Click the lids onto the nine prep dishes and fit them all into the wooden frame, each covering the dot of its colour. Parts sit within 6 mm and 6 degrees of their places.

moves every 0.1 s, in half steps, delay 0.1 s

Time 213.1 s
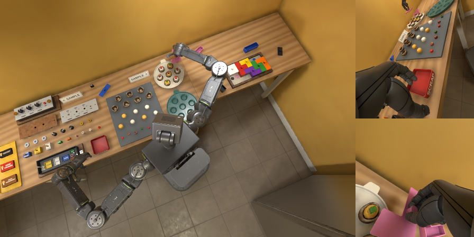C574 R482808458500600498486502599007t512528605i518549605m503548605r493527556l484528553e547758390 L342805266500600500467500405053t513493605i518427606m503427605r493472556l484472552e384771194

R603504565499582498500
R604506563499582498500e463492516
R600518560499584498500
R595532557500582498500
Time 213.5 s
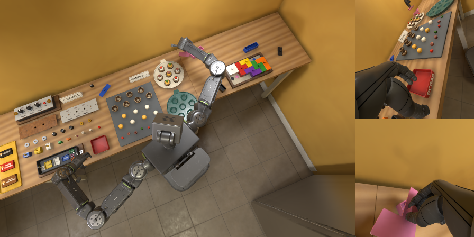C574 R500809469499600497534503594007t512528605i518549605m503548605r493527556l484528553e544758392 L342805266500600500467500405053t513493605i518427606m503427605r493472556l484472552e384771194

R583556549500578498500
R568572542500568498500
R547568528499552498500
R529552517500536498500
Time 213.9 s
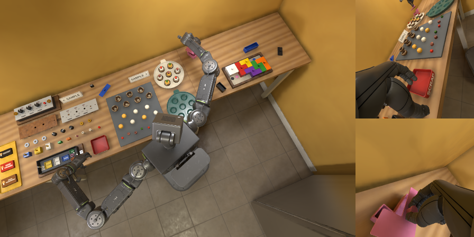C574 R515817479498600498573503569007t512528605i518549605m503548605r493527556l484528553e533760396 L342805266500600500467500405053t513493605i518427606m503427605r493472556l484472552e384771194

R515528508500520498500
hold
hold
hold
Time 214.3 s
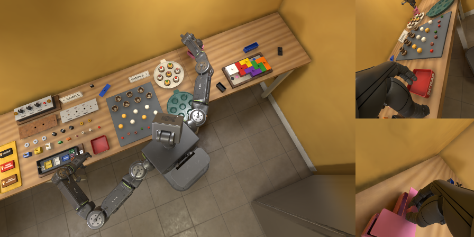C574 R519824481499600498583502556007t512528605i518549605m503548605r493527556l484528553e526765398 L342805266500600500467500405053t513493605i518427606m503427605r493472556l484472552e384771194

hold
hold
hold
R499500498
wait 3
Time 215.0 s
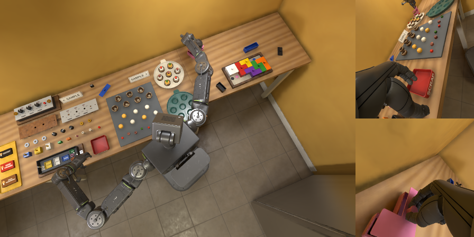C574 R519825481499600498583502556007t512528605i518549605m503548605r493527556l484528553e525765398 L342805266500600500467500405053t513493605i518427606m503427605r493472556l484472552e384771194

R499510496
R499522496
R499530498
R500530498
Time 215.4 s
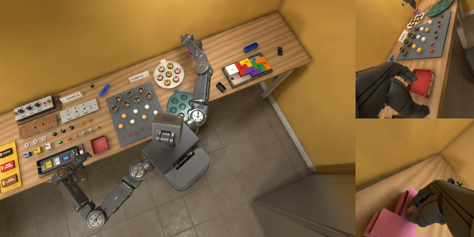C574 R518827481499600498583502556007t512528605i518549605m503548605r493527556l484528553e525766398 L342805266500600500467500405053t513493605i518427606m503427605r493472556l484472552e384771194

R500520498
hold
hold
hold
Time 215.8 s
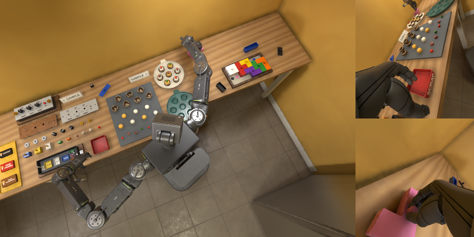C574 R518830481499600498583502556007t512529605i518549605m503548605r493527556l484528553e524768398 L342805266500600500467500405053t513493605i518427606m503427605r493472556l484472552e384771194

hold
R500508498
R500516498
R500524498
R500528498t500501500i500501501m500502501
R502528499t500502499m501503501
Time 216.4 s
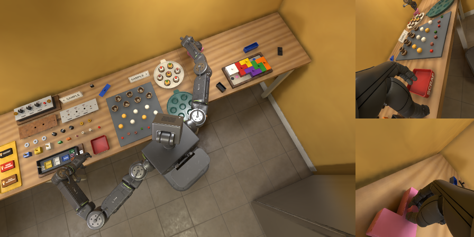C574 R518831481499600498583502556006t513529605i518549605m503548605r493527556l484528553e524768399 L342805266500600500467500405053t513493605i518427606m503427605r493472556l484472552e384771194

Rm501503501
Ri499500501
R502526500t500503500
R502514500496500501500i498500501
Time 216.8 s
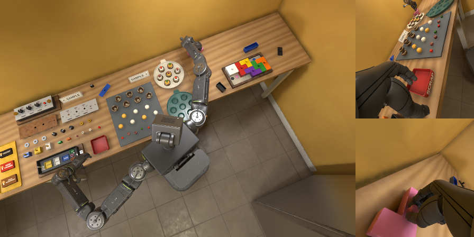C574 R518831481499600499583501556008t513529604i518549605m504550605r493527556l484528553e523769399 L342805265500600500467500405053t513493605i518427606m503427605r493472556l484472552e384771194

R502502499
R502500499
Rt501501499i501500499m499497499
Rt501503499i502501499
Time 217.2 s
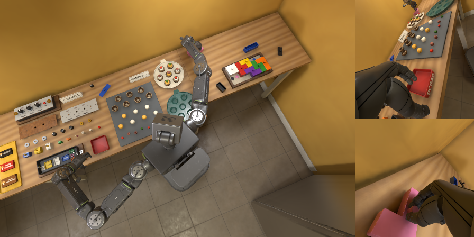C574 R518831481499600498583502556009t512528605i516549606m504551606r493527556l484528553e524769399 L342805266500600500467500405053t513493605i518427606m503427605r493472556l484472552e384771194

Rt502504498i504502499m499498499
Rt502506498i503500499m500498499
Rt501496499i502506499m500506500
Rt501485500i499508499m500509499
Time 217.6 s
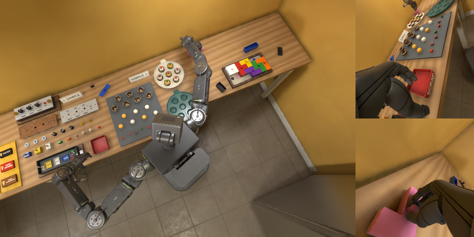C574 R518831481499600497583502556008t514530604i520551605m503549605r493527556l484528553e524768398 L342805266500600500467500405053t513493605i518427606m503427605r493472556l484472552e384771194

Rt500479499i496508499m501508498
Rt499488500i497507500m501509498
Rt499499500i499502501m500505500
Rt499506501m500502502
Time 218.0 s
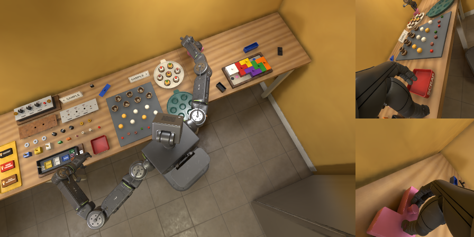C574 R518831481499600497583503556034t513513604i517560604m504560603r493527556l484528553e524768398 L342805266500600500467500405053t513493605i518427606m503427605r493472556l484472552e384771194

Ri501499502
Ri501497501
Rt500502500i501497501
hold
